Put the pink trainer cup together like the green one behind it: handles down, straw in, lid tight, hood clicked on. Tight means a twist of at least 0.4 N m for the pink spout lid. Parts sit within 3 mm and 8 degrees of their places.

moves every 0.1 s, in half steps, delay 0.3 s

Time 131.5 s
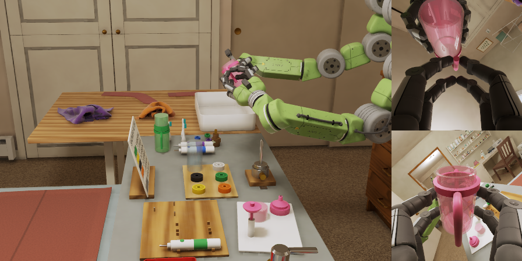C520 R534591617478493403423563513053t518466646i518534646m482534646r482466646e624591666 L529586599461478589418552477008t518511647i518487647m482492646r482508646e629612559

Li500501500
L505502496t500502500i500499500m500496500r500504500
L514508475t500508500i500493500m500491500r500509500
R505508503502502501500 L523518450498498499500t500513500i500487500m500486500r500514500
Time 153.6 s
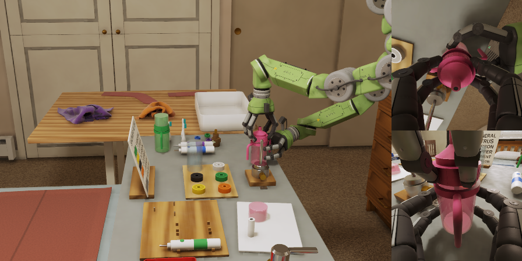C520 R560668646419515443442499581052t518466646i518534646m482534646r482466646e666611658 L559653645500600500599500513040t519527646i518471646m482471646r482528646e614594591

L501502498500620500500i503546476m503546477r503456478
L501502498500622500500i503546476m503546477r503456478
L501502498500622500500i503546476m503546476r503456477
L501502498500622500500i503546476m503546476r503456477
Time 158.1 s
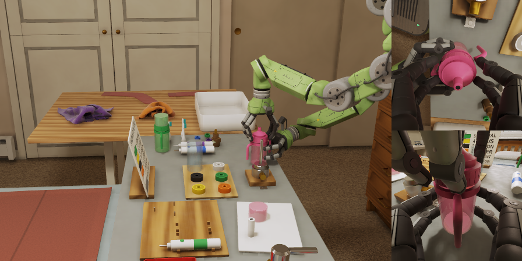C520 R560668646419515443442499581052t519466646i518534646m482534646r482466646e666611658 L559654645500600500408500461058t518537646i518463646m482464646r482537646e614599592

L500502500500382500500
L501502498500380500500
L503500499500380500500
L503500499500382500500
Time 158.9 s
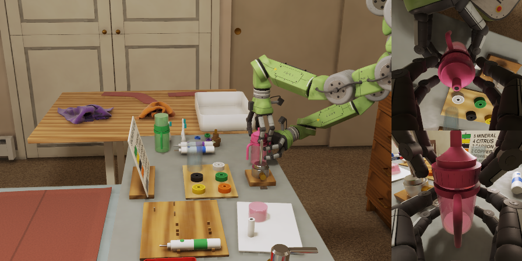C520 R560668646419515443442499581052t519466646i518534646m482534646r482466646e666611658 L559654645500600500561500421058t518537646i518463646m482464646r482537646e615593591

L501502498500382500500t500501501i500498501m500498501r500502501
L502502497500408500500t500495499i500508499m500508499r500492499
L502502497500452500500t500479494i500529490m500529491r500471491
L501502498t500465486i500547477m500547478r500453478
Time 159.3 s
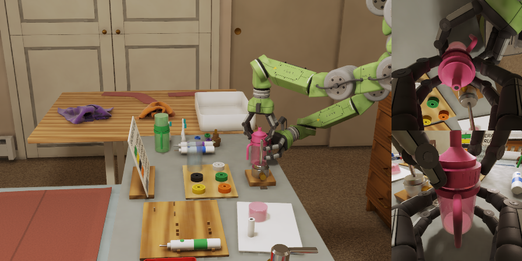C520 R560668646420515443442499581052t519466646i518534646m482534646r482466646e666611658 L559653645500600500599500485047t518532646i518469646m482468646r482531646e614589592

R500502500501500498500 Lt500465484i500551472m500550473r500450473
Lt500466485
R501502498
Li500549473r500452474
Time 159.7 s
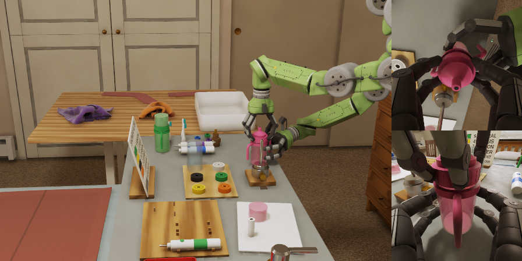C520 R560668646420515443442498581052t519466646i518534646m482534646r482466646e666611658 L559654645501600500599499517042t519528645i518471646m482471646r482529646e614588592

Lm500548474
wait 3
L504498498
hold
hold
L501498498
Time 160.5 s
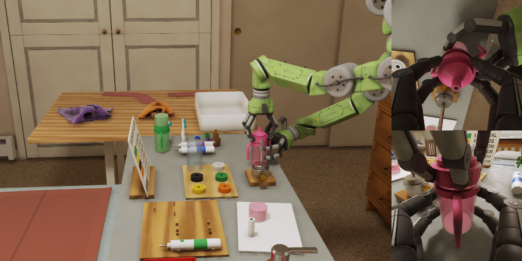C520 R560668646420516442442498581052t519466646i518534646m482534646r482466646e666611658 L559654645501600500599499517041t519528645i518471646m482471646r482529646e614588591

hold
L501498498502506501500
L501498498502544501500
L501498498500586500500
L503500499499606502500
L503500499502610501500
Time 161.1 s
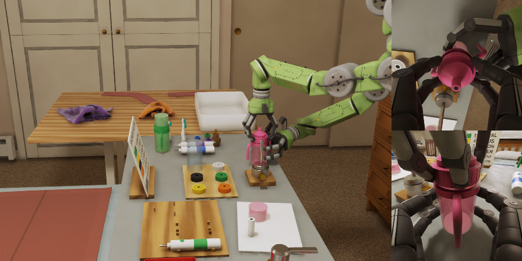C520 R560668646420516443442498581052t519466646i518534646m482534646r482466646e666611658 L559654645501600500599499512041t520528645i518471646m482471646r482529646e615589591

L503500499500612500500
L501498498500612500500
L501498498500612500500
L501500498500612500500
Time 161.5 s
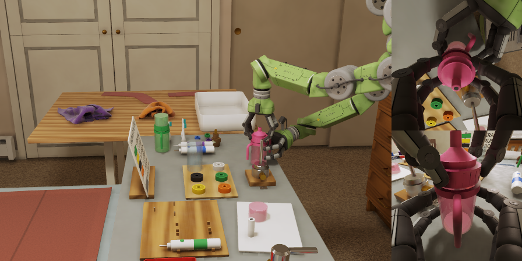C520 R560668646420516443442498581052t519466646i518534646m482534646r482466646e667611658 L559654645500600500580500441041t520528645i518471646m482471646r482529646e615591591

L503500499500610500500
Re500498500 L503500499500612500500i501549473m501548473r501452473e499516502
L503500499500612500500t498468486i501549473m501548474r501452473
L501498498500610500500i501549473m501548474r501452473
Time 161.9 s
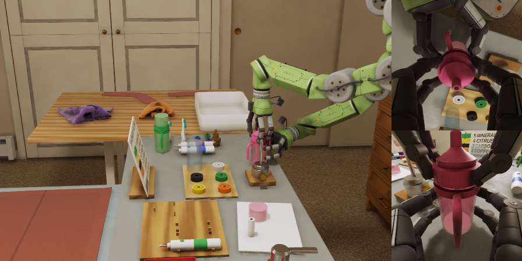C520 R560668646420516443442499581052t519466646i518534646m482534646r482466646e666611658 L559654645500600500503500400041t520528645i518471646m482471646r482529646e615593591

L502498497500612500500i501549473m501548474r501452473
L502500497500612500500i501549473m501548474r501452473
L503500499499612502500i501549473m501548474r501452473
L503500499499606502500i501549474m501548474r501452473
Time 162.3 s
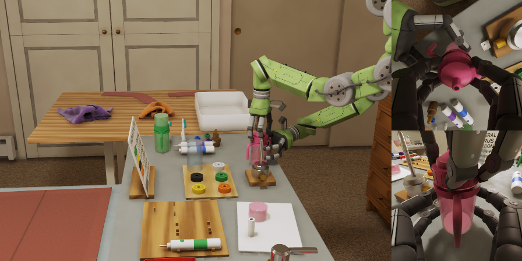C520 R560668646420516443442499581052t519466646i518534646m482534646r482466646e666611658 L559654645500600501438501422041t519528645i518471646m482471646r482529646e615597591

L503500499500588500500i501549474m501548474r501451473
L501498498500566500500i501549474m501548474r501451473
L501498498499554502500i501549474m501548474r501451473
L502500497499550502500i502549473m502548474r502452473
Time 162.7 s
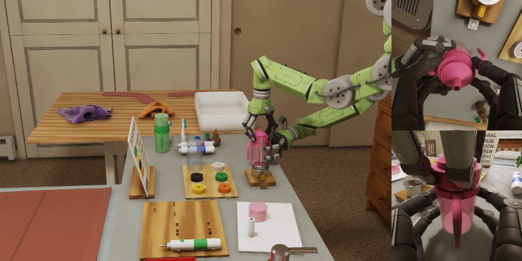C520 R560668646420516443442499581052t519466646i518534646m482534646r482466646e666611658 L559654645500600500401500488041t519528645i518471646m482471646r482529646e615598591

L504500498500550500500i502549473m502548474r502452473
L503498499500550500500i502549474m502548474r502451473
L501500498499550502500i502549474m502548474r502451473
L501500498499552502500i502549474m502548474r502451473
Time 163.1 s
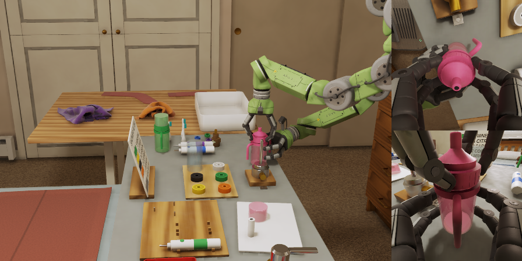C520 R560668646420516443442499581052t519466646i518534646m482534646r482466646e666611658 L559654645500600500404500528041t519528645i518471646m482471646r482529646e614599591

L502498497500552500500i502549473m502548474r502452473
L504498498500550500500i502549473m502548474r502452473
L503500499500550500500i502549474m502548474r502451473
L501500498499552502500i502549474m502548474r502451473
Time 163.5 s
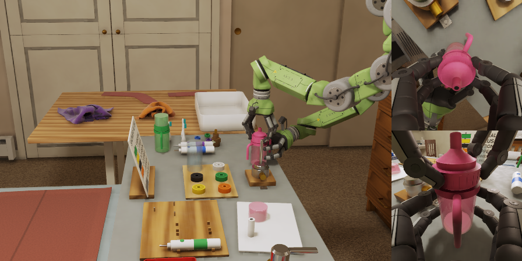C520 R560668646420516443442499581052t519466646i518534646m482534646r482466646e666611658 L559654645500600500421500561041t519528645i518471646m482471646r482529646e614600591

L501498498499552502500i502549474m502548474r502452473
L504500498500550500500i502549473m502548474r502451473
L504500498500550500500i502549473m502548474r502451473
L502500497500548500500i502549473m502548474r502451473
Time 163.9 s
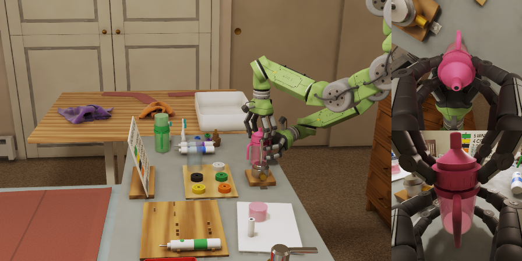C520 R560668646419516443442498581052t519466646i518534646m482534646r482466646e666611658 L559654645500600500448500585041t519528645i518471646m482471646r482529646e614601592

R501502498500500500500 L501502498500490500500i502549474m502548474r502451473
Li502549474m502548474r502451473
Li502549473m502548474r502452473
Li502549474m502548474r502452473
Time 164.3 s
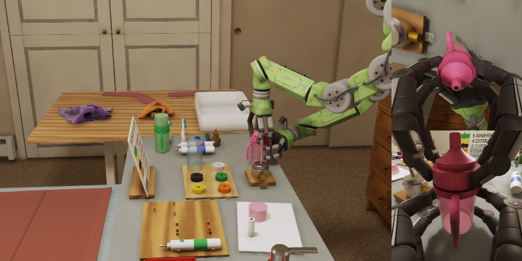C520 R560668646418516444443498582052t519466646i518534646m482534646r482466646e667611658 L559654645501600501475499597041t519528645i518471646m482471646r482529646e614601592

Li502549474m502548474r502452473
L504500498500502500500i502549474m502548474r502452473
L504500498500512500500i502549474m502548474r502452473
L501500498500522500500i502549473m502548474r502452473
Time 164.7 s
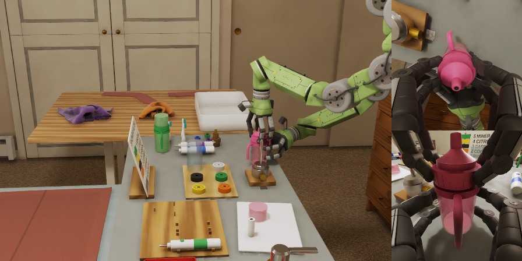C520 R560668646419515443442498581052t519466646i518535646m482534646r482466646e666611658 L559654645501600501464500593041t519528645i518471646m482471646r482529645e614601592

L501500498499528502500i502549474m502548474r502451473
L501500498499530502500i502549474m502548474r502451473
Li502549474m502548474r502451473
Ri501451478m501451477r501551474 L502500497500512500500i502549474m502547474r502451473
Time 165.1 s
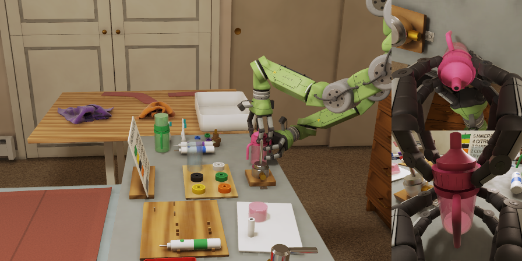C520 R560668646419515444443498582052t519466646i518534646m482534646r482466646e667611658 L559654645501600501474500596041t519528645i518471646m482471646r482529645e614601592

Li502549474m502547474r502451473
Li502549474m502547474r502451473
R501502498500500500500i501452479m501452478r501551474 Li502549474m502547474r502451473
Li502549474m502547474r502451473
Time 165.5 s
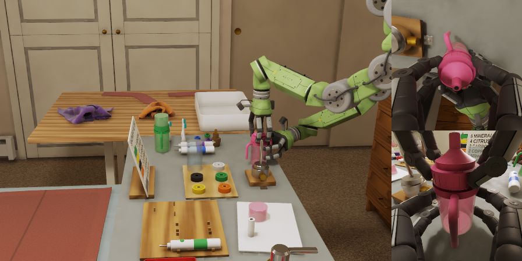C520 R560668646417515446445499583052t519466646i518534645m482533645r482465646e668611658 L559654645501600501482499598041t519528645i518471646m482472646r482529646e614601592

Li502549474m502547474r502451473
Li502549474m502547474r502451473
Rt500535487i501454481m501453480r501549476 Lt499473490i502541481m502540481r502459480
Rt500533488i501456483m501456482r501547478 L501502498500502500500t499489498i501517496m501517496r501483496
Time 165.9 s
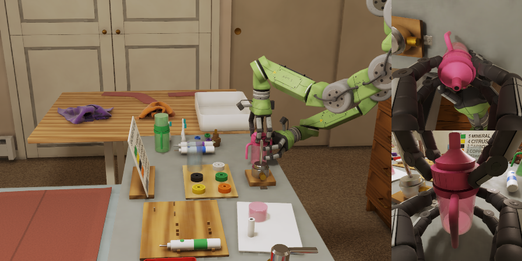C520 R560668646416515448447498585052t519466646i518534645m482533645r482465646e669611658 L559654645501600501483499598041t519528645i518471646m482472646r482529646e614601592

Rt500531489i501458484m501458483r501545480 L503502499500500500500t500501500i500500501m500500501r500500501
Rt500530490i501460485m501459484r501543481 Lt500501500i500499500m500499500r500501500
Rt500529490i501461486m501460485r501542482 Lt500501500i500499500m500498500r500501500
Rt500528491i501462487m501461486r501541483 L501502498500502500500t499501499i500499499m500498499r500501499
Ri501462487m501462486r501541483 Lt499502500i500498500m500497500
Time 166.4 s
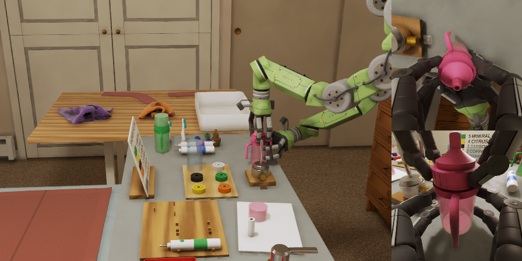C520 R560668646417515447446499584052t519466646i518534646m482534646r482465646e668611658 L559654645501600501481499598045t520530646i518469647m482470646r482532647e614601592

Ri501462488m501462487r501540484 Lr500501500
Rt499527492i501462488m501462487r501540484 L501498498t500502500i500499500
L502470494500498500500
L500438486500494500500
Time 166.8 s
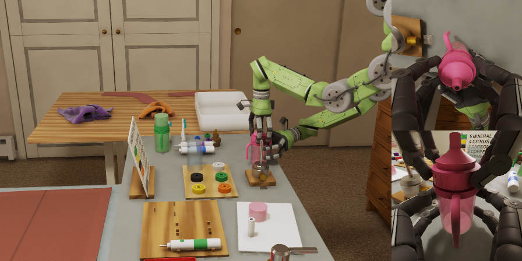C520 R560668646417515446445499584053t519466646i518534646m482534646r482465646e668611658 L559654645501600501482499598049t519532645i518467646m482468646r482533646e614601592

L496422462500480500500i500499500
L493420434500464500500t500500501m500499500r500501500
L491424415498456499500t499501501
Ri501462487m501462486r501539485 L489430407498452499500i500499500m500498500
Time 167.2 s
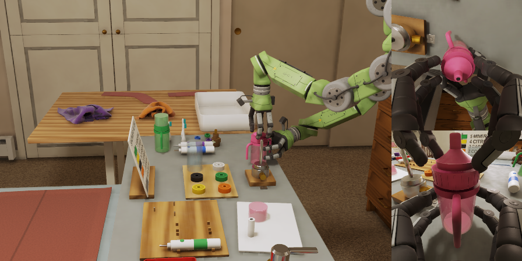C520 R560668646417515446445499583053t518466646i518534646m482534646r482466646e668611658 L559646643501600501479499598051t519534645i518467646m482467646r482534646e614598590

L488444401498450499500
L488458397498450499500
L488474390498452499500
L488488383498452499500
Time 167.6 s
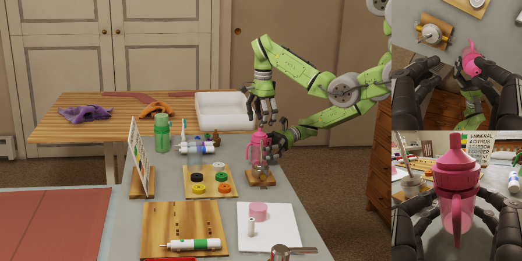C520 R560668646417515446445499583053t518466646i518534646m482534646r482466646e668611658 L556629623500600501445499584053t518534646i518466646m482466646r482534646e617592582

L486498379497450498500
L485502380498450499500
Re503500499 L486504379498452499500e518468464
L486506381497452501500
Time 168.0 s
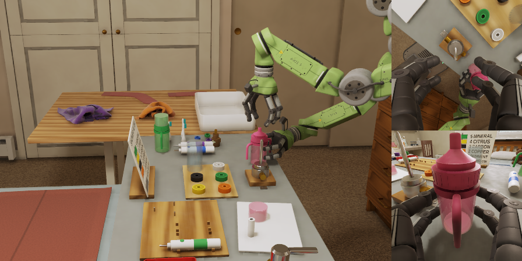C520 R560668646417515446445499583053t518466646i518534646m482534646r482466646e668611658 L554625603500600501423499564053t518534646i518466646m482465646r482534646e620589572

L487518387497452501500
L489532395497450501500
L490548405497450501500
L490564412497452501500
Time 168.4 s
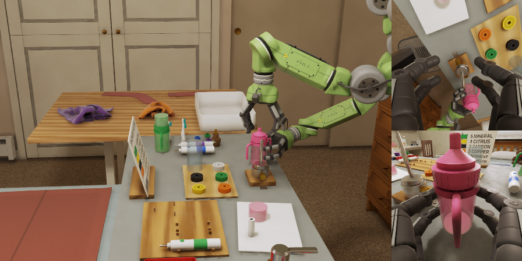C520 R560668646417515446445499583053t518466646i518534646m482534646r482466646e668611658 L550625578500600501406500533053t518534646i518466646m482465646r482534646e623586566

L492580421499452502500
L492592428499452502500
L492598431499452502500
L492596435497456501500
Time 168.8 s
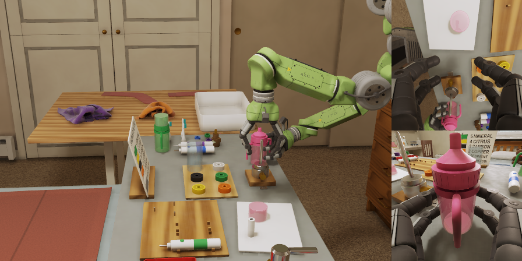C520 R560668646417515446445499583053t518466646i518534646m482534646r482466646e668611658 L548636559501600501400501498053t518534646i518466646m482465646r482534646e623591561

L497566457497470501500
L499526483
hold
L503500502499500502500
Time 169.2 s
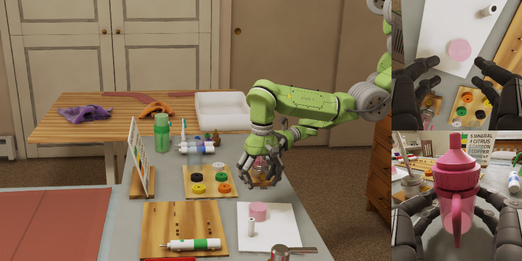C520 R560668646417515446445499583053t518466646i518534646m482534646r482466646e668611658 L546656545501600500406501466053t518534646i518466646m482465646r482534646e621597558

hold
L499504502
L499524502
L501546503
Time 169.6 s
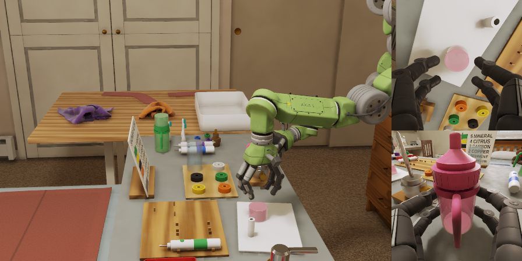C520 R560668646417515446445499583053t518466646i518534646m482534646r482466646e668611658 L546657544500600500407500463053t518534646i518466646m482465646r482534646e622598558

L502556504
L502556501
L500546500
L503536499t500498500i500502500m500502500r500498500
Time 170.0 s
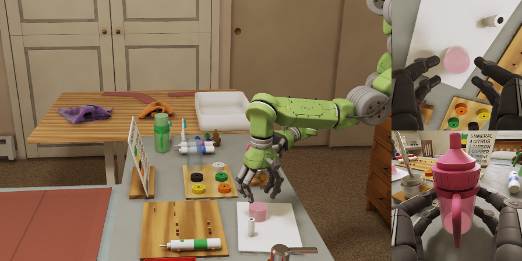C520 R560668646417515446445499583053t518466646i518534646m482534646r482466646e668611658 L546663544500600500407500463053t518534646i518466646m482465646r482534646e621600559

L503522499t500493500i500507500m500507500r500493500
Lt500489500i500511500m500511500r500489500
Lt500489500i500511500m500511500r500489500
Lt500493499i500511498m500511498r500489498
